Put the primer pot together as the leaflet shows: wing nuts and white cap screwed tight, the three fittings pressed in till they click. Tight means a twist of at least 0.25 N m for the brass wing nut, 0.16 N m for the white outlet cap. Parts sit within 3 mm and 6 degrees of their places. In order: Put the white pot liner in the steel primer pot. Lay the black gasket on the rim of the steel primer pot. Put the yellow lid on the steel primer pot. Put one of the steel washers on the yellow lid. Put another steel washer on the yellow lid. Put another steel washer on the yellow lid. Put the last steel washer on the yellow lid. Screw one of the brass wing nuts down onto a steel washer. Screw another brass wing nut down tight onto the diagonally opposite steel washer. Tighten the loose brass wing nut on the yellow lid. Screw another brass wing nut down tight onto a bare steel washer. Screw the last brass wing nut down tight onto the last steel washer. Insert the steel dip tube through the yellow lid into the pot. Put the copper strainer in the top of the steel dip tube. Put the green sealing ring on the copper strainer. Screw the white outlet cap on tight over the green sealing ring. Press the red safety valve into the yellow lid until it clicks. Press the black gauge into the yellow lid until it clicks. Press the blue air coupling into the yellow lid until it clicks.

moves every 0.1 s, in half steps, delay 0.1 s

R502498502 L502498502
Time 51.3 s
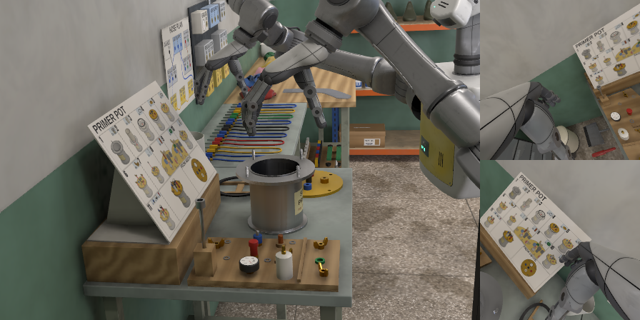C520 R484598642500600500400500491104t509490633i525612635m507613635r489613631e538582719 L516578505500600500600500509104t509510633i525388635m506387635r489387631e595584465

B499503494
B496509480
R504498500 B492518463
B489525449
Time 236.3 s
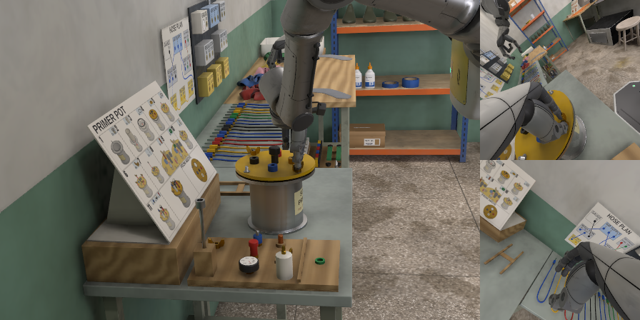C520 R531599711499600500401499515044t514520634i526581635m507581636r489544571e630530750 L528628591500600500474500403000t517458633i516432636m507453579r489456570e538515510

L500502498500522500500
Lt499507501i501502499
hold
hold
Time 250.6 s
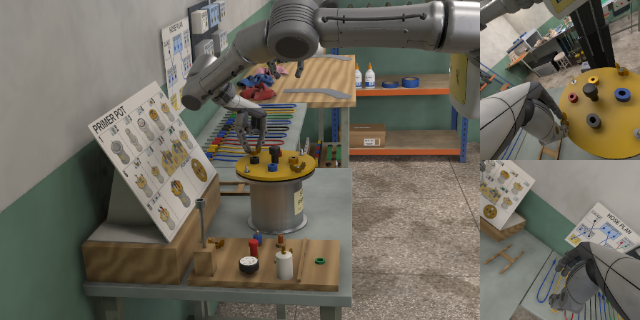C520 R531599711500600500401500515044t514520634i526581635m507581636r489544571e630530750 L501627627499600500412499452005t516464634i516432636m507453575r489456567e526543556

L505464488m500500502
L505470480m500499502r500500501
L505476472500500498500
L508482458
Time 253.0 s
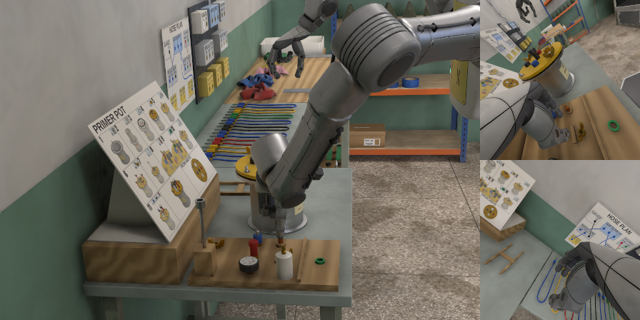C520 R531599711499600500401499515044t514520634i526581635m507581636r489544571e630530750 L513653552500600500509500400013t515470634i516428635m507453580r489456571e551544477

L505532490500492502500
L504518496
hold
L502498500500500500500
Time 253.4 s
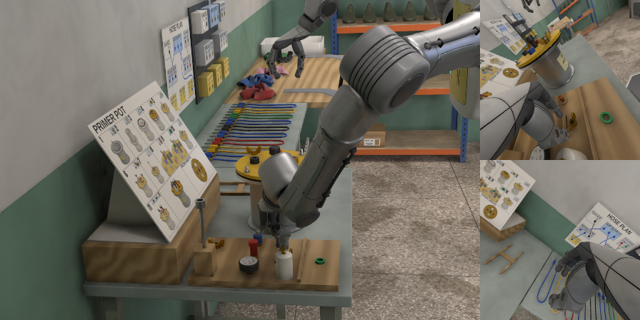C520 R531599711500600500401500515044t514520634i526581635m507581636r489544571e630530750 L514661549500600500517500401013t515470634i516428635m507453580r489456571e553550474

hold
L502500500
L510504503500498500500
L516510505500494500500
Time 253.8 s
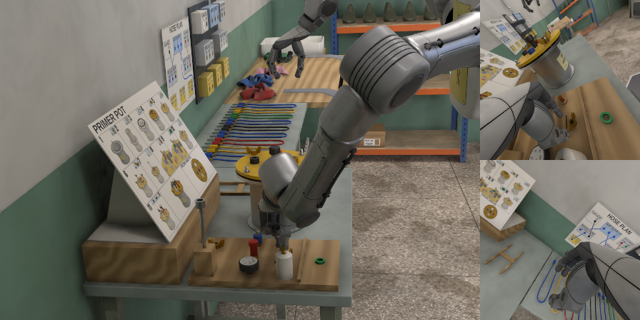C520 R531599711500600500401500515044t514520634i526581635m507581636r489544571e630530750 L514661549500600500517500401013t515470634i516428635m507453580r489456571e553550474

L516518505500494500500
L514522503500496500500
L508520500
L504514500
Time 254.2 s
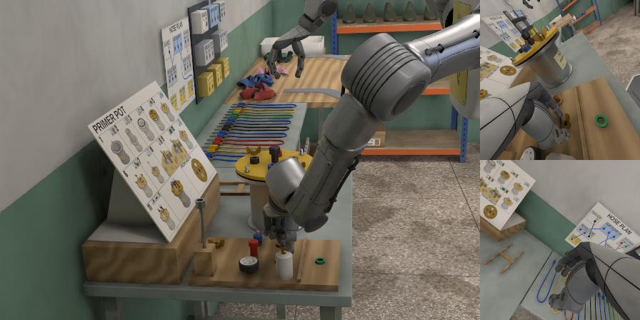C520 R531599711499600500401499515044t514520634i526581635m507581636r489544571e630530750 L517664550500600500520500402013t515470634i516428635m507453580r489456571e553554474

L502508500
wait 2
Lt500499500
Lt501496500i500503500
hold
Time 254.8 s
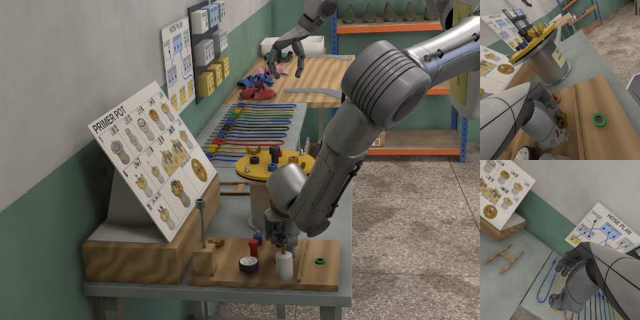C520 R531599711500600500401500515044t514520634i526581635m507581636r489544571e630530750 L517667551500600500520500402013t515470634i516428635m507453580r489456571e553556474

Lt501496500i500503500
Lt500497500i500504500
Lt500497500
Lt500497500i500504500
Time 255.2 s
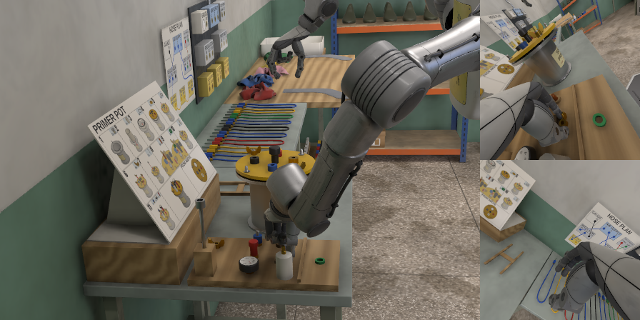C520 R531599711500600500401500515044t514520634i526581635m507581636r489544571e630530750 L517667551500600500520500402007t516465634i517432635m507453580r489456571e553556474

Lt500497500i500504500
Lt500501500i500501500
Lt500494498i501506498m500500499r500500499
Lt501487496i502512496m500500496r500500497
Lt502483494i503515494
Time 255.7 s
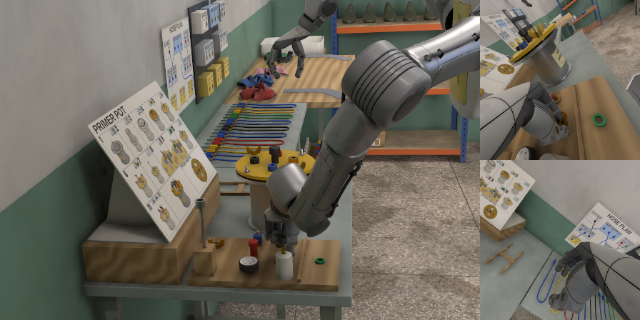C520 R531599711500600500401500515044t514520634i526581635m507581636r489544571e630530750 L517666551500600500520500402004t516464634i517435635m507453580r489456571e553556474

Lt501484495m500500497r500500497
Lt501487496i502513496m500500497r500500497
Lt500493498i500507498m500500497r500500497
Lt500494499i500505499m500500497r500500497
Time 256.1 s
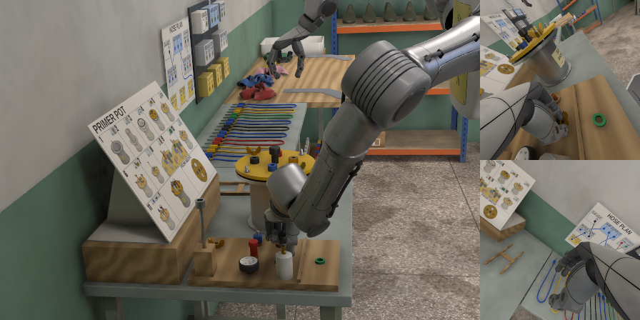C520 R531599711500600500401500515044t514520634i526581635m507581636r489544571e630530750 L517667551500600500520500402002t516462634i518436635m507453575r489456567e553556474

Lt500494498m500500497r500499497
Lt500494498m500500497r500499497
Lt500493498m500500497
Lt500494498m500499497r500499498
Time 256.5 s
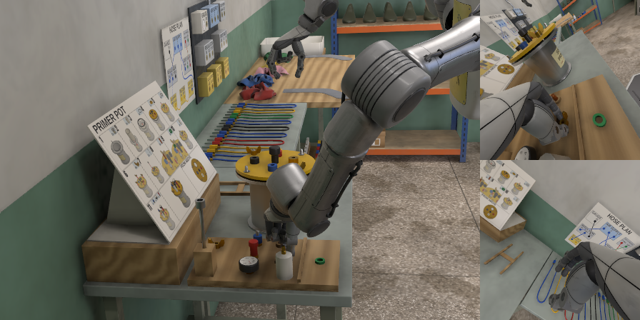C520 R531599711500600500401500515044t514520634i526581635m507581636r489544571e630530750 L517667551500600500520500402003t516463634i517435635m507453572r489455563e553556474

hold
hold
hold
L502484498
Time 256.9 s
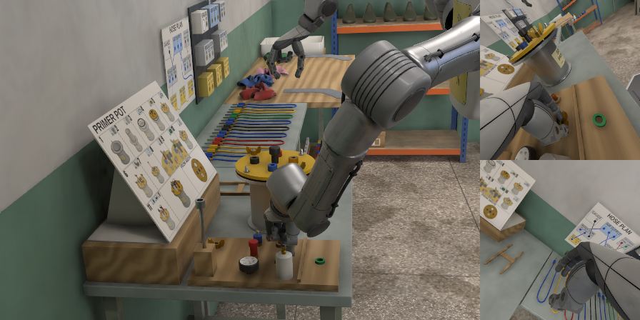C520 R531599711500600500401500515044t514520634i526581635m507581636r489544571e630530750 L517667551500600500520500402003t516463634i517435635m507452569r489454561e553556474

L502470500
L502460504
L503458512500498500500
L503452520500496500500
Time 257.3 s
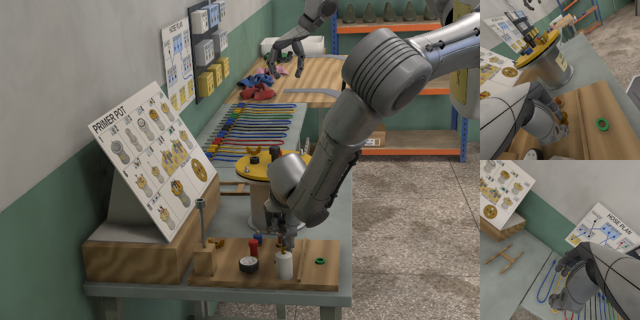C520 R531599711500600500401500515044t514520634i526581635m507581636r489544571e630530750 L517660551500600500521500402003t516463634i517435635m507452569r489454561e554551474

L502444530500496500500t500493499i501507498r500499500
L504432542500494498500t501491498i502509497r500499499
L503422554500492498500t501489497i502511496
L505420560500492500500t501488496i502512496m500500499
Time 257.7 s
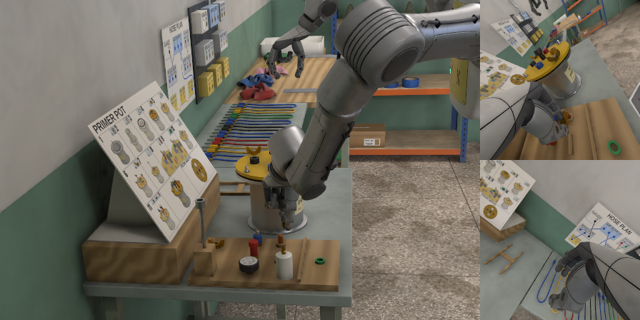C520 R531599711500600500401500515044t514520634i526581635m507581636r489544571e630530750 L517647559500600500525500403003t516463634i517435635m507452569r489454561e551541477

L505426560500490500500t501486495i502513495
L507432556500488500500t501484495i502515495
L509440555500488500500t501485495
L509448553500488500500t501485495
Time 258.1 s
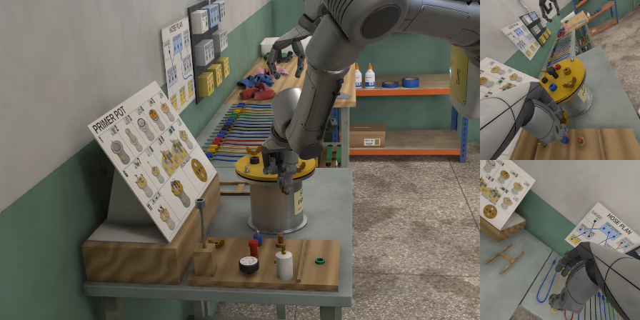C520 R531599711500600500401500515044t514520634i526581635m507581636r489544571e630530750 L518632572500600500533500405002t517462634i517436635m507452568r489453560e548526485

L511454551500486500500t501485495
L513458551500484500500t501485495
L513462551500482500500t501487495i502513495
L515468551500480500500t501485495i502515495
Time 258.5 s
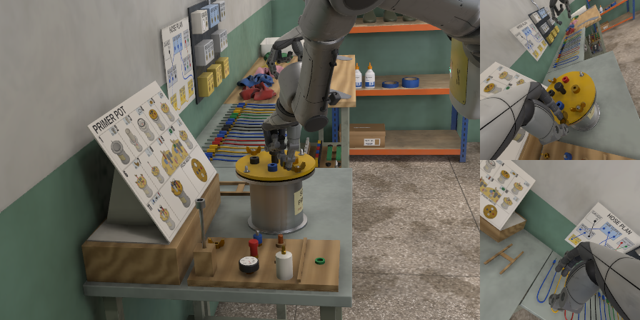C520 R531599711500600500401500515044t514520634i526581635m507581636r489544571e630530750 L520623583500600500543500410002t517462634i517436635m507452568r489453560e545516494

L517472553500480500500t501485495
L519474555500480502500t501485495e482472565
L519478557500478502500t501485495
L519484559500478500500t501485495i503515494
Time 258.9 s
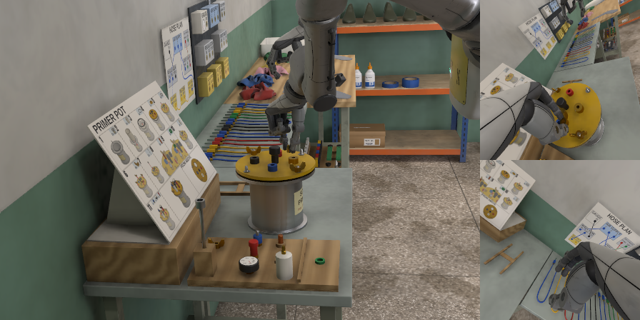C520 R531599711500600500401500515044t514520634i526581635m507581636r489544571e630530750 L523617595500600500556500417002t517462634i517436635m507452568r489453560e542509506

L521490559500480500500t501485495
L521494557500482502500t501485495
L521500555500482502500t501485495e482498577
L521504553500482502500t501485495e484502579
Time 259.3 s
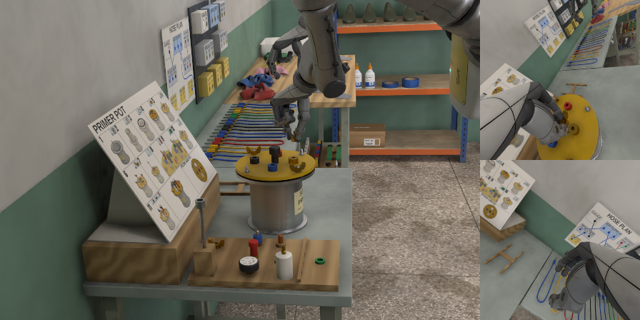C520 R531599711500600500401500515044t514520634i526581635m507581636r489544571e630530750 L527616608500600500568499427002t517462634i518436635m507452568r489453560e538506521

L519508551502484502500t502485495e486508575
L518514545502488500500t502485495
L512518533500490500500t501488496i501512496
L509520521500492500500t500493498i500507498
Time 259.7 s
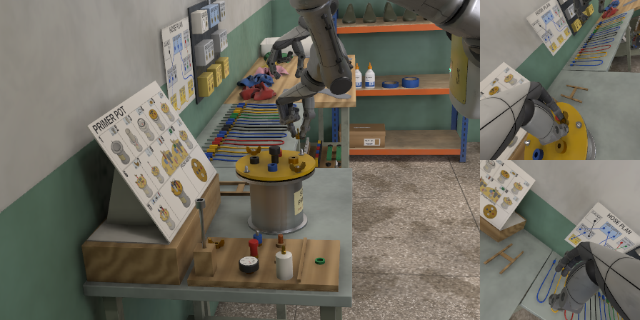C520 R531599711500600500401500515044t514520634i526581635m507581636r489544571e630530750 L531618619501600500576499435002t517462634i518436635m507452568r489453560e535507537

L505518510t500495499i500505499
L504510502
Lt501494498i501506498m500500501
Lt501493498i501508498
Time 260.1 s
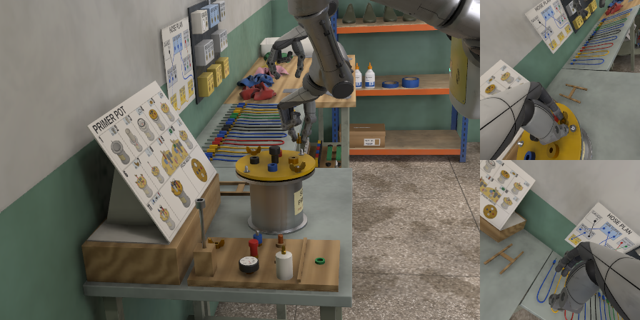C520 R531599711500600500401500515044t514520634i526581635m507581636r489544571e630530750 L531622621501600500578499437003t516463634i517435635m507452568r489453560e533511542

hold
L502500498
L504504498
L504506498500500502500
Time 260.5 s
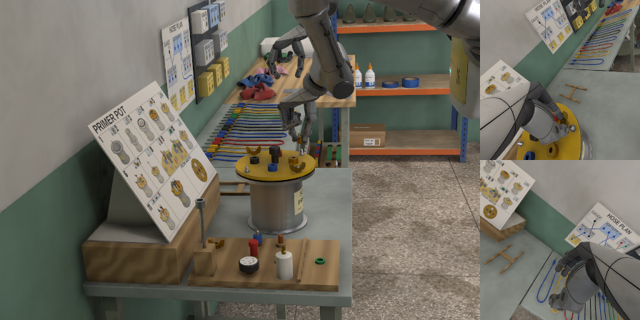C520 R531599711499600500401499515044t514520634i526581635m507581636r489544571e630530750 L531622621500600500578499437003t516463634i517435636m507452568r489453560e533511542

L506506496
L506508496
L504510496
L502510498
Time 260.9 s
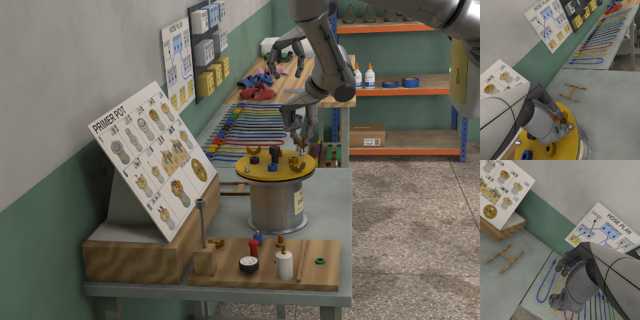C520 R531599711500600500401500515044t514520634i526581635m507581636r489544571e630530750 L532624621500600500578500437003t516463634i517435636m507452568r489453560e532513543

L502508498
L502508498
L502508498
L502506496
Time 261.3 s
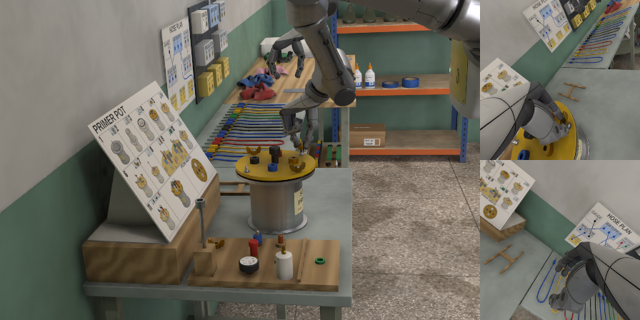C520 R531599711499600500401500515044t514520634i526581635m507581636r489544571e630530750 L532626622500600500578500437003t516463634i517435636m507452568r489453560e531515543

L502506496e500506508
L502508498
L500508498
L500508498
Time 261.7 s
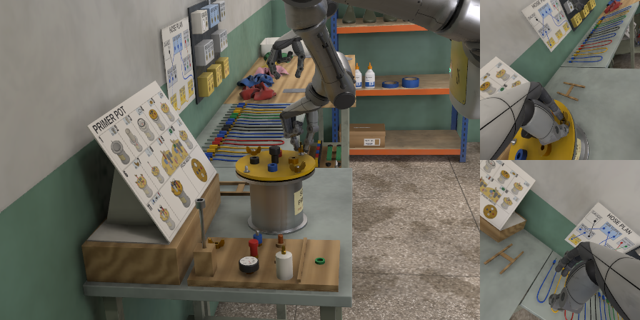C520 R531599711499600500401500515044t514520634i526581635m507581636r489544571e630530750 L532628621500600500578500437003t516463634i517435636m507452568r489453560e531517544

hold
Lt501491498
Lt501489497i501509497
Lt502488496i502511496
Lt501490497i501509497
L504500496t500497499i500503499
L506498496t500501500i500499500
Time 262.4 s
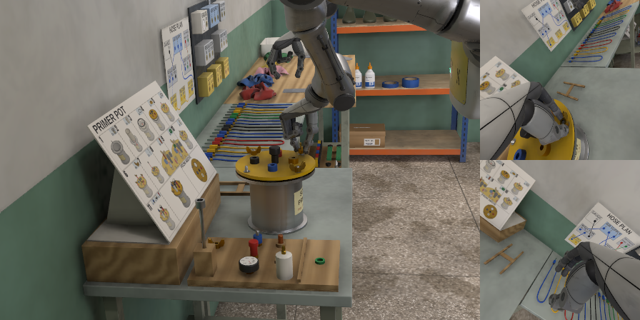C520 R531599711499600500401500515044t514520634i526581635m507581636r489544571e630530750 L532629621500600500578500437002t516463634i517436635m507452568r489453560e530518544

L508496494i500499500
L508494494t500502500
L508494494i500501500
L510494495t500503500i500499499
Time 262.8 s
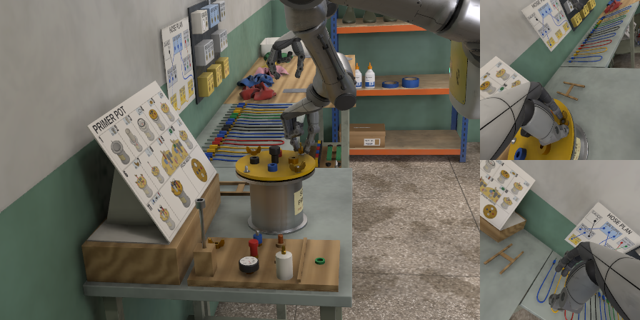C520 R531599711500600500401500515044t514520634i526581635m507581636r489544571e630530750 L533628621500600500578500437006t516464634i517432636m507452569r489453560e531517544

L510494495t499506500i500496499m500500502r500501503
L510494497502498500500t498509500i500493498m499499504r500501506
L516494501t498509500i500493499m499500505r500501506
L524498503500500500500i500494499m499500506r500501506
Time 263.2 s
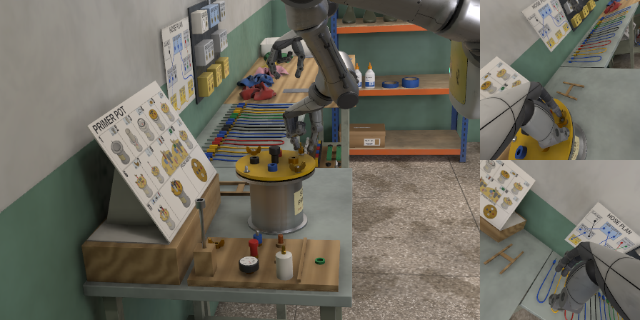C520 R531599711500600500401500515044t514520634i526581635m507581636r489544571e630530750 L534627621500600500578500437015t515470634i516426635m507452570r489454563e531517543

L530500502i500498500r500502505
L532498498e501500516
L530498492t500501500i501505501m500500502r500501502e500500508
L525498485m500500502r500500501e498502496
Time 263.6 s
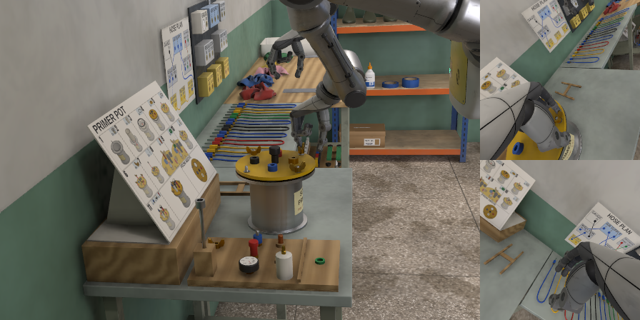C520 R531599711500600500401500515044t514520634i526581635m507581636r489544571e630530750 L539627621500600500578500438025t514476634i515417635m506452576r489456570e531517546

L517500479i502509500e499504488
L509500474i502510499m500500502e499502482
L497500474i501510499e499502478
L489500475i500508499m500501501e499500476
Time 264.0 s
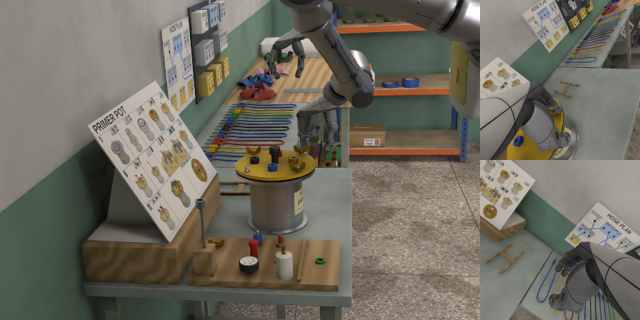C520 R531599711500600500401500515044t514520634i526581635m507581636r489544571e630530750 L543627618500600500578500437024t514476634i517419636m506452578r489456571e530518544

L481500479i499506499m500501501e501498476
L475500483e501498476
L473500489m500500501e501496482
L470498494i498499500e502496492
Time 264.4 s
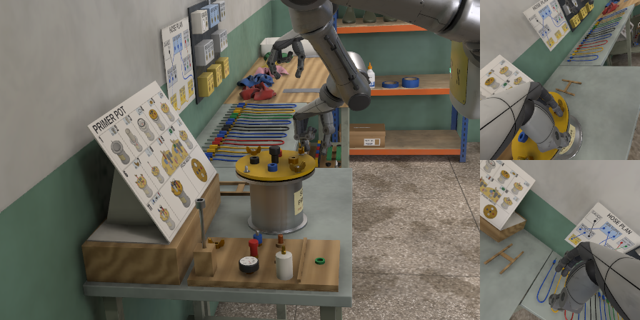C520 R531599711499600500401500515044t514520634i526581635m507581636r489544571e630530750 L539627615500600500578500437020t514476634i518427635m506453580r489456571e531517539

L474500501i498497501
L478500507i498494501
L485500515i498492501
L493500520i498490501
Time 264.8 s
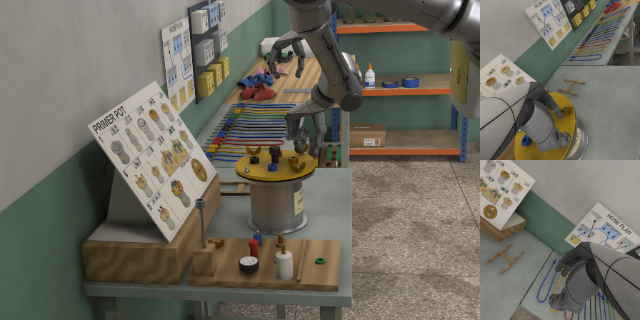C520 R531599711499600500401499515044t514520634i526581635m507581636r489544571e630530750 L534627615500600500578500437018t514476634i517430634m506453580r489456571e531517538

L505500522i498490501
L513498521i499491501
L521498517
L525498511e501500526
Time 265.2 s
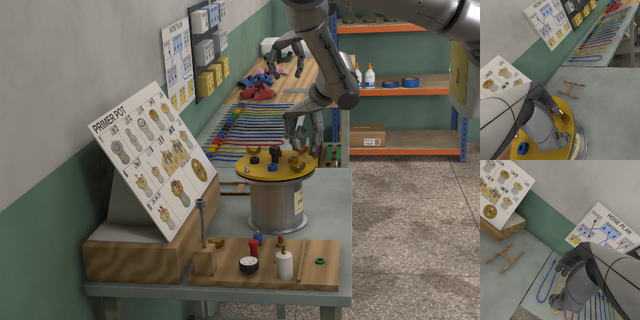C520 R531599711500600500401500515044t514520634i526581635m507581636r489544571e630530750 L534627619500600500578500437023t514476634i515421635m507453580r489456571e531517542

L530498506i501498500
L532498502i501501500
L528498494i502504500
L525500487i502507500
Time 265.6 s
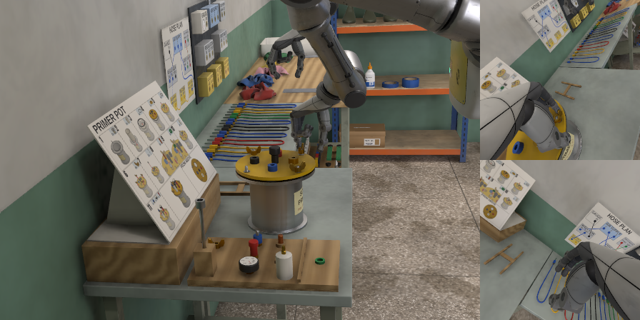C520 R531599711500600500401500515044t514520634i526581635m507581636r489544571e630530750 L539627621500600500578500438027t514476634i515414636m507453580r489456571e531517546

L517500481i502509499
L509500476i501511499
L499500474i501511499e499498478
L489500473i500511499e501496476
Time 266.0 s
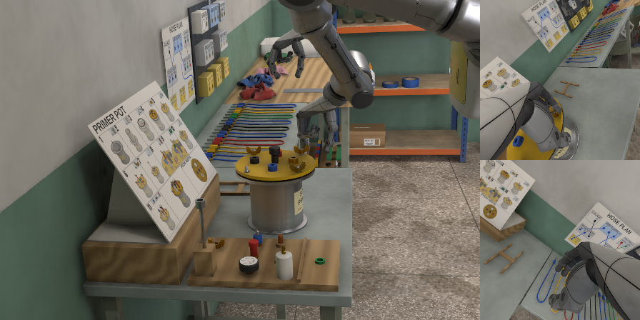C520 R531599711500600500401500515044t514520634i526581635m507581636r489544571e630530750 L543627618500600500578500437025t514477634i517417636m506453580r489456571e530518544

L481498477e503496476
L477498483e501496476
L473498489e503496486
L470500494i498499500
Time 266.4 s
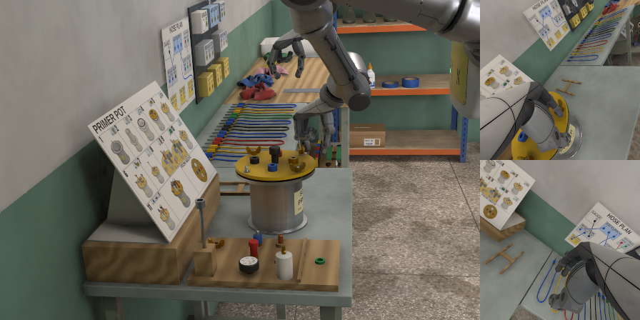C520 R531599711499600500401499515044t514520634i526581635m507581636r489544571e630530750 L540627614500600500578500437020t514477634i518428635m506453580r489456571e531517539

L472500502i498496500
L477500509i498493501
L485500515i498491501
L493500520i498489502
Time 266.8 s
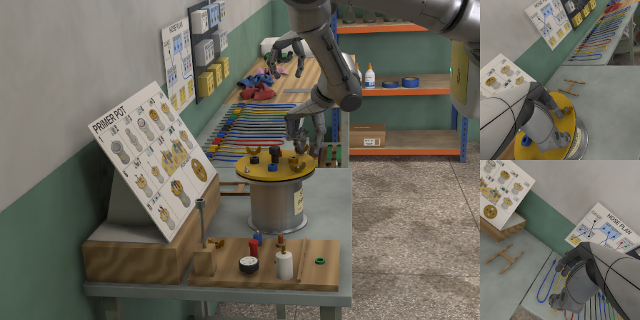C520 R531599711499600500401499515044t514520634i526581635m507581636r489544571e630530750 L534627615500600500578500437018t514476634i517431634m506453580r489456571e531517538

L503500520i498489501
L511498519i499491501
L511498513i500493501
hold
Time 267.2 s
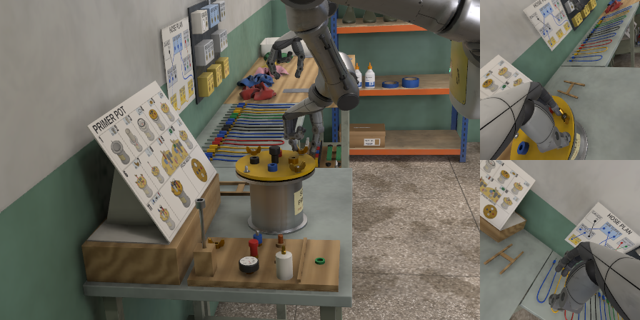C520 R531599711500600500401500515044t514520634i526581635m507581636r489544571e630530750 L534628619500600500578500437023t514476634i515421635m507453580r489456571e531517542

Li501499500
hold
L504498500i501502500
L512498505e501498514
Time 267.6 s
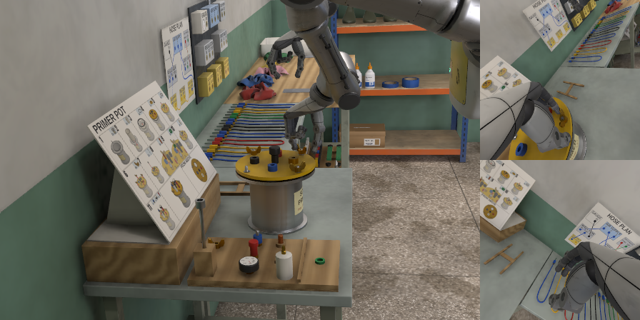C520 R531599711500600500401500515044t514520634i526581635m507581636r489544571e630530750 L535628620500600500578500438025t514477634i516418636m507453580r489456571e531517543

L524498507i501503500e501498520
L530498506i501504499e499502516
L532498500i501505499e499504512
L528500492i501506499e498504504
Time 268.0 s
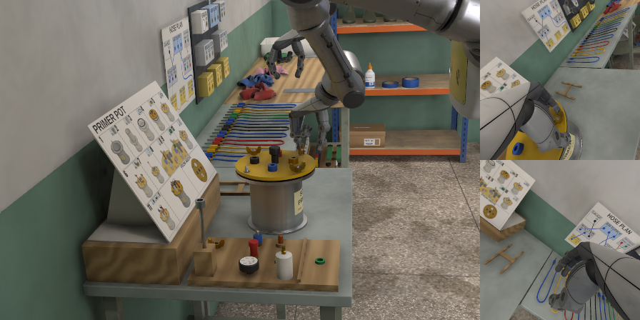C520 R531599711500600500401500515044t514520634i526581635m507581636r489544571e630530750 L539628621500600500578500438025t514477634i516418636m506453580r489456571e531517546

L525500485i501507499e498504498
L517500481i501508499
L509500476i501509499
L499498474
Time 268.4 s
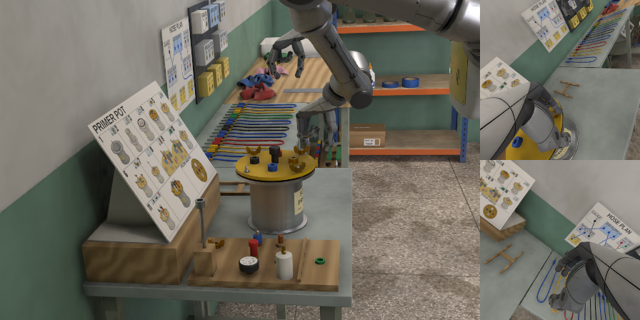C520 R531599711500600500401500515044t514520634i526581635m507581636r489544571e630530750 L542628619500600500578500437024t514477634i517420635m506453580r489456571e530518546

L489500473i500507499
L483500477
L477498483i499504500
L473498489i499501500e503492486
